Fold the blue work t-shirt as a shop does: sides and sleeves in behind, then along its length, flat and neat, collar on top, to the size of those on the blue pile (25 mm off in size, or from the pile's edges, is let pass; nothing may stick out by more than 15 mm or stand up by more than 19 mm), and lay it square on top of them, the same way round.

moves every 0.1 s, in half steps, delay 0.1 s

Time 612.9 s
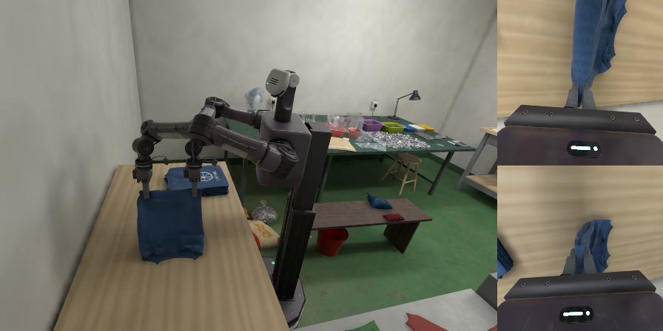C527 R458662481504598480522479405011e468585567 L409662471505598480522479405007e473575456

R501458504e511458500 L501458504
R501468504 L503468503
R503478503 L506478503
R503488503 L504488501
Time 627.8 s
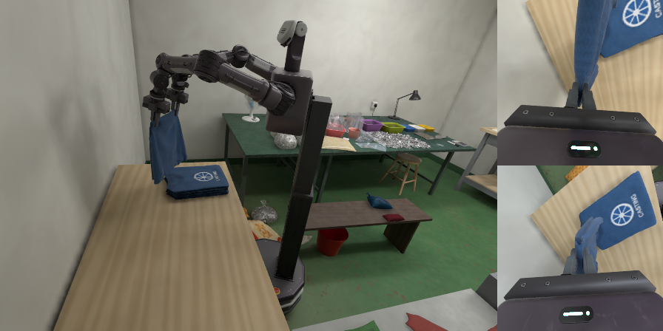C527 R408608584480598503597520487010e494530610 L400608534479598503597521487007e472530485

R464498512501474513500e489532497 L507498504501474513500
R462498512501474513500e492526494 L506498506501474513500
R462498509501474513500 L506498506500474511500
R463498508498474513500 L505498509498474513500
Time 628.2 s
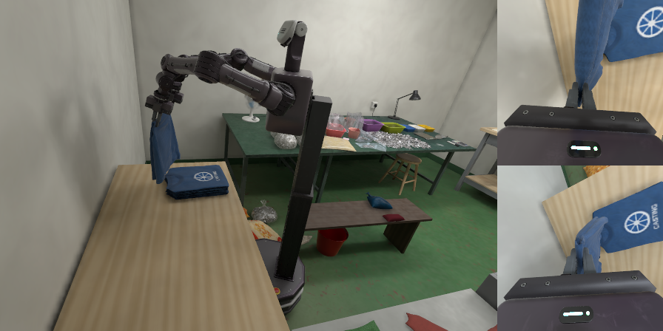C527 R399608586471596499595529506010e493533610 L401608535471596499595529506007e473530484

R465498506498474513500 L505498509498474513500
R466498508498476513500e490534490 L507498510497476511500
R469500505497478511500 L505498511497478511500
R474498505497482511500 L504496510498480510500e497494531
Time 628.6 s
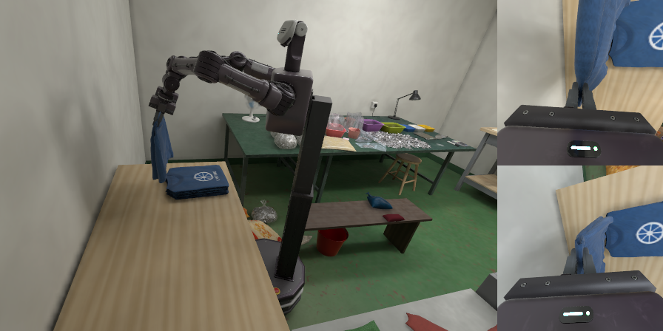C527 R390608586464593491590537523010e491538610 L401609537463593491590538522007e472530487

R482498504497484508500 L504496507498484507500e498490532
R489496503498488507500 L506496506497488506500e498492530
R494498500499492504500 L504498504499490504500e497496525
R500498503500496503500
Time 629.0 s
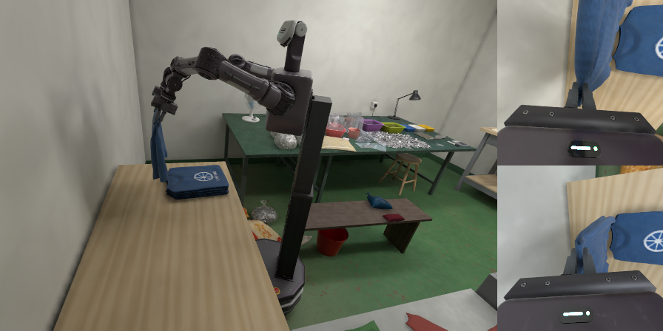C527 R385608586461591486586542530010e491541610 L401608539461591486586542531007e472527491

L504498501499498501500
hold
hold
hold
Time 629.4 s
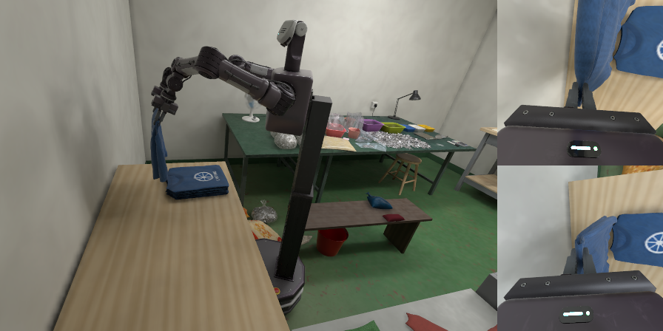C527 R385608586460591486585542531010e491541609 L401608539460591485585542531007e472527492

hold
hold
L503496503
hold
hold
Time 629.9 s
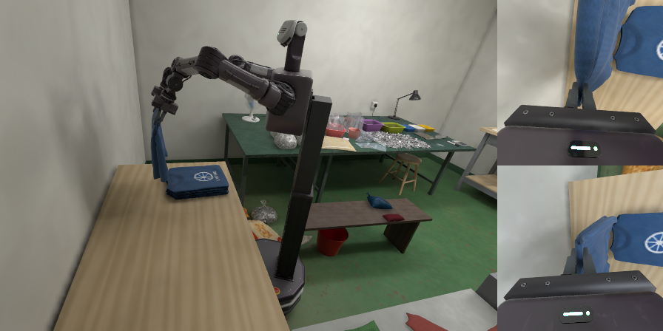C527 R385608586460591486585542531010e491541610 L401608539460591485585542531007e472527492

L504498501
hold
L504498501
hold
R504506501499500501500 L500504500
R499516499 L494516497500500503500
R494526497499500504500 L489526497
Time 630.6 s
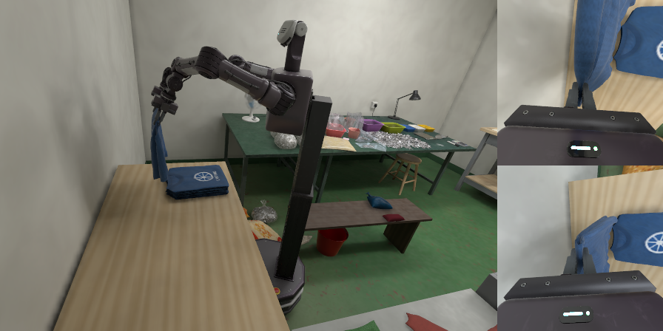C527 R384609586460591485585542531010e490543608 L400609539460590485585543531007e472528492

R493530498 L489530494499500504500
R497534500499500504500 L492532497
R501536499 L497536500499500504500
R506540503500500506500 L501540501
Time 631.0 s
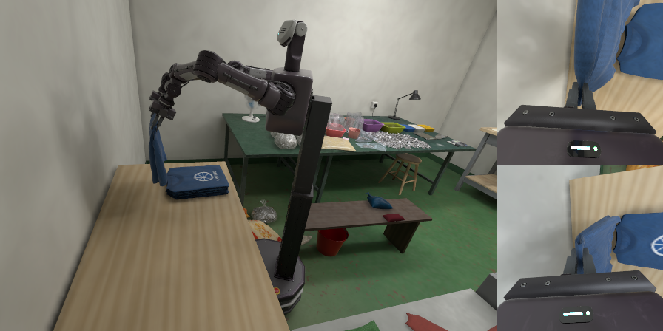C527 R381617585458589485584545530010e490550606 L397617538458589485584545530007e470532493

R511546503 L506546503499500504500
R515548507499500504500 L510546502
R521546507 L515546505e493522513
R532544513 L527542508e494518514
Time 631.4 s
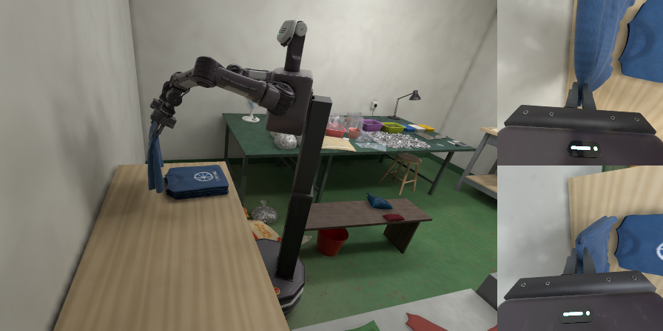C527 R382627585456588484583547530010e489552611 L398627538456588484583547530007e468537493

R548542518 L541538513
R555536519 L552536517
R558534519e509508561 L556536518
R558538517e510512554 L555540517
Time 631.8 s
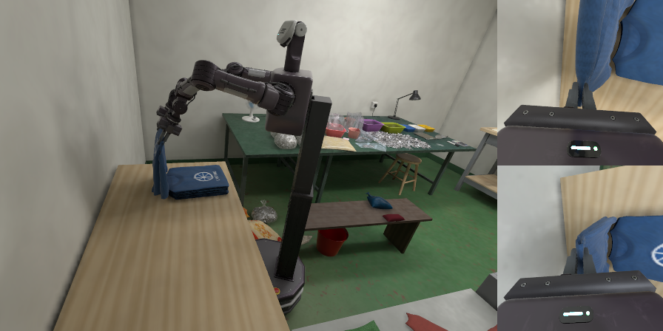C527 R391636588455588484583547530010e491551627 L407636541456588484583547530007e468540494

R556540518 L552540517
R555538517 L555540517
R556540518 L556540518500498503500
R559540518499500501500 L558540519
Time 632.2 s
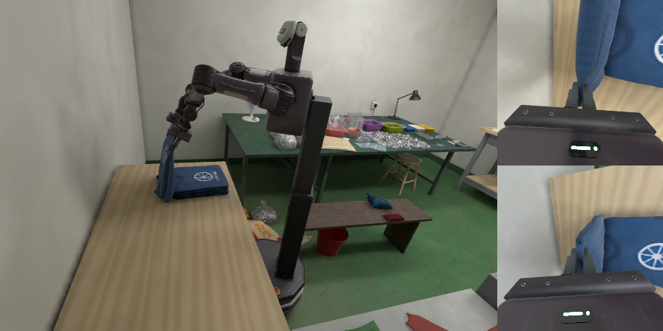C527 R402646592455588484583547530010e494552638 L418646545456588484583547530007e466545497

R559540518 L559540518499500501500e495522530
R560540520500500503500 L559540518499500501500e497520534
R558540519500498503500 L559538518500500503500
R558540517e521528539 L559540518500500503500
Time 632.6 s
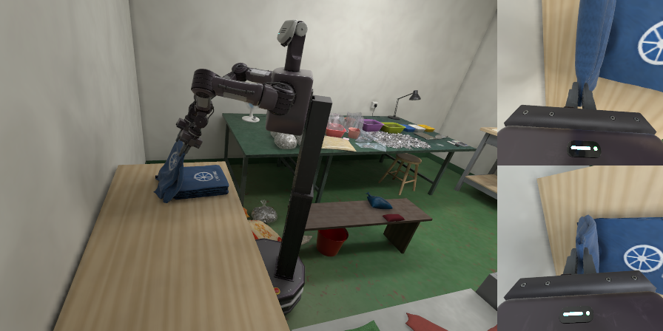C527 R415655596454587484582549530010e499554648 L430655549454587483582549530007e466549503

R558540517499500501500e525534540 L555540517
R556540518e525530537 L555540517499500501500
R553540518500500503500e521526527 L555540517499500504500
R553540515500500503500 L553540515
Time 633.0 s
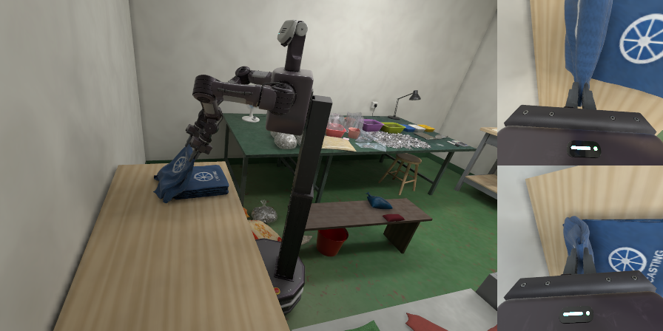C527 R427664600453587483582550529010e504560657 L442664553453587483582550529007e466557511

R552540514e525536526 L551540515
R549540514499500501500e529540527 L549540514499500501500
R548538515499500504500e525528523 L548538512500500503500
R546536514e524528519 L545536512500500503500
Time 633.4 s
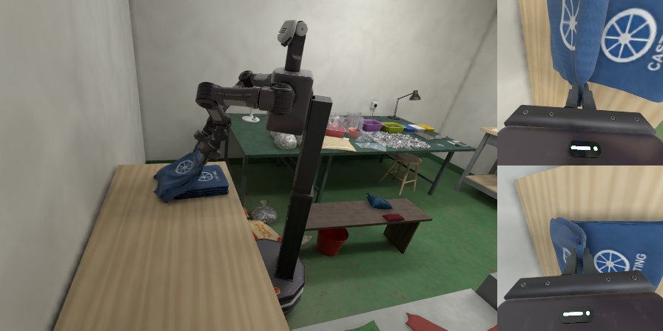C527 R437673604452586482581551529010e510567663 L453673557452586482581552529007e468565518

R544534511500500503500e529534522 L544534511500498503500
R542532512500500503500e529532519 L542530512499498504500
R539528512499500504500e522520515 L541530511
R538526511e520518512 L539528509
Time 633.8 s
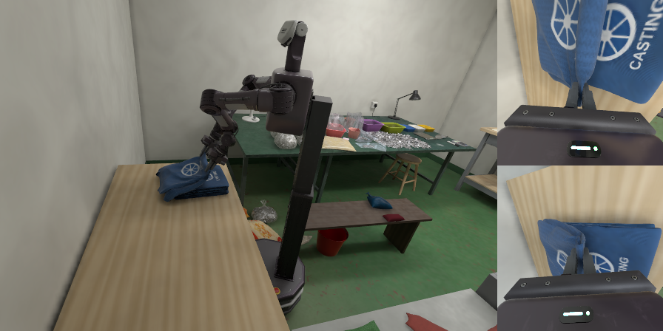C527 R447681607450585482580553529010e517572667 L462681560450584481579554529007e471573526

R538526508499498501500e528528515 L535524508500500503500
R532522508e529528513 L532522508
R532518508500500503500e520516509 L532520508500500503500
R528516506 L530516508
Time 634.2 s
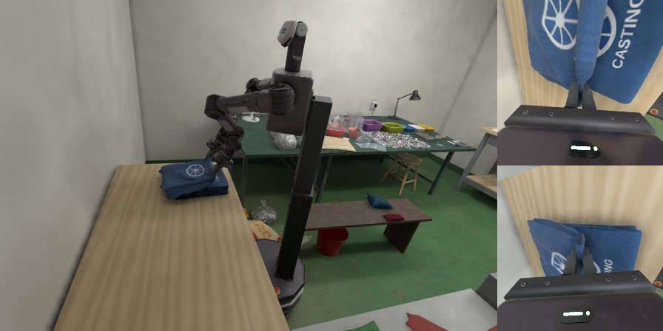C527 R454686610449584481579555529010e522577671 L469686562449584481579555529007e475579531

R527516505500500503500 L527514505499500501500
R518510505 L518510502499500501500
L508504500
hold
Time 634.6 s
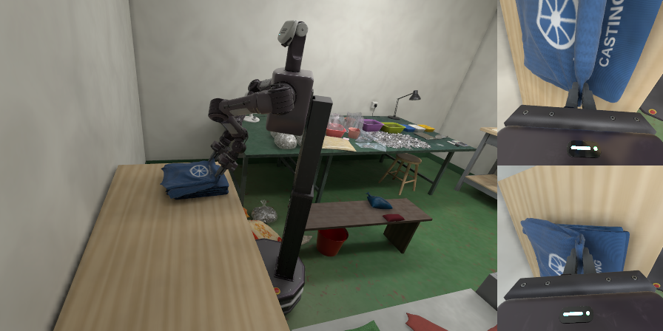C527 R458690611447583481578556528010e524578672 L474689564448583481578556528007e478582534

hold
hold
hold
R503496497 L501498496
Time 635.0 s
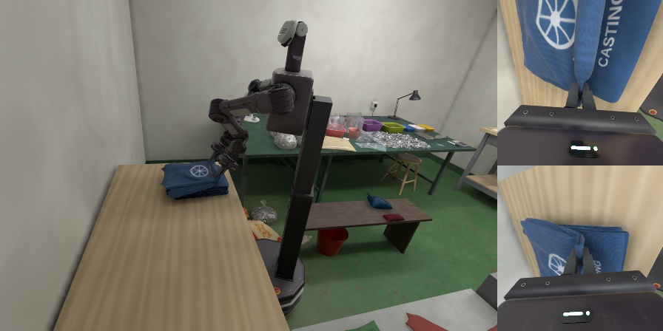C527 R458690611448583481578556528010e524578671 L474689564448583481578556528007e478582534

L500498494
hold
hold
hold
hold
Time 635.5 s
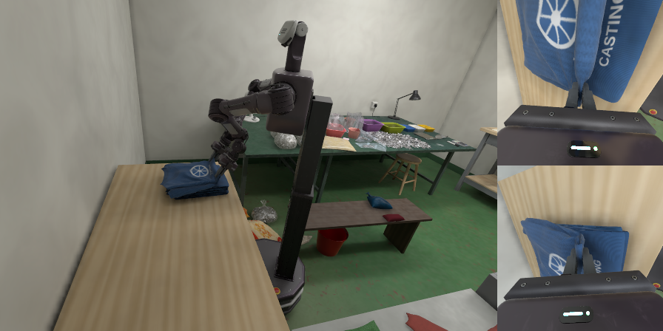C527 R458689611448583481578556528010e524578672 L474689563448583481578556528007e477582534

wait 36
R507502499499500501500 L509504497500498503500
R514508500e515514505 L517510500
R523512503500498503500e524520508 L524512505500498503500
R524514505e520516506 L525514506e517524509
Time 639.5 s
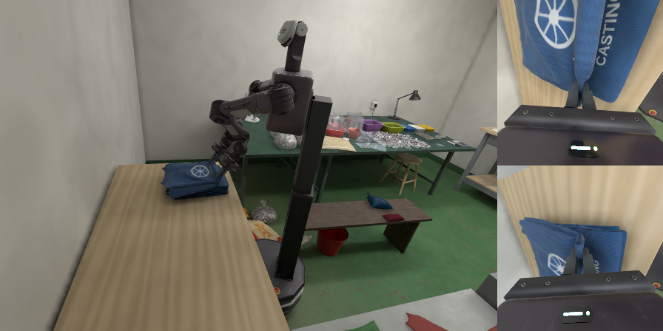C527 R461691611447583480577556528010e528580673 L476691564447582480577557529007e480585536

R523512503500498503500e511510503 L527514505e516530502
R520510503 L521510502e513526499
R516506502 L517506500500498500500
R511504500 L513504499
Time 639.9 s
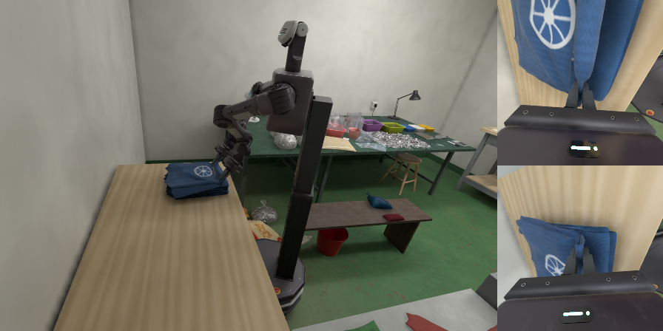C527 R465694613446582480577557529010e530582673 L481694565447582479577557529007e482590536

R507500499
hold
hold
hold
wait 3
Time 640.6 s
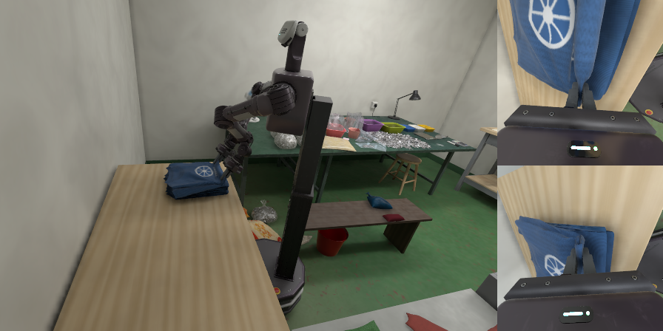C527 R465694613446582480577557529010e530582674 L482694565447582479577557529007e483590537

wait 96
R503500497500500500522 L501498499501500501525
hold
R501498499
hold
hold
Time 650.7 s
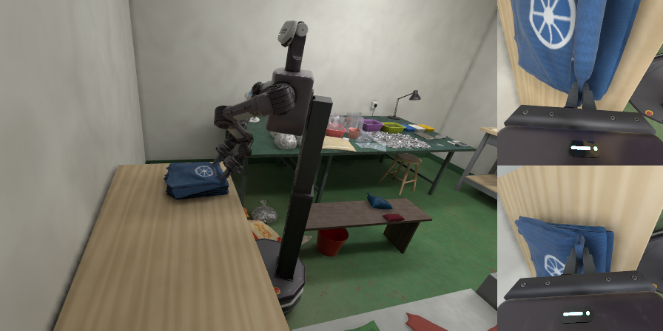C527 R465694613446582480577557529010e530582674 L482694565446582480576558529020e483590537

hold
hold
hold
hold
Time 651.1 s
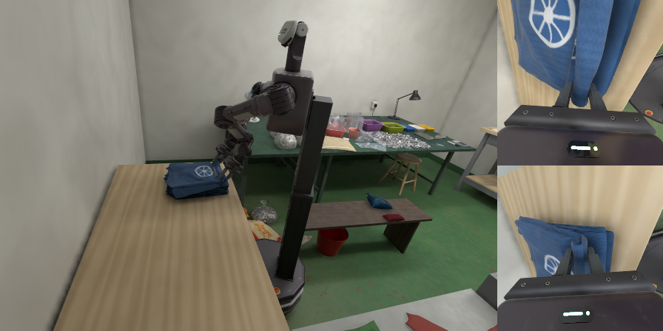C527 R466694613446582480577557529032e530582674 L482694565446582480576558529032e483590537

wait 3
R503498497 L503498497
R507494499501498499500 L506494497500500497500
R511488500501500496500 L511488500501500496500
R517482503503500492500 L517482500503500492500
